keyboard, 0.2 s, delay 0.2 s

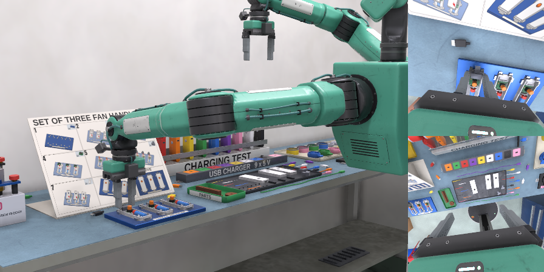R 188 20 1947, 0 100 0, 73 0 68, 110. L -218 414 1510, 0 100 0, 73 0 68, 32. Base. Camera 1255, 0 15 99, 100 0 0

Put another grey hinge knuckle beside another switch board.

L> d8 r10 w6 q1
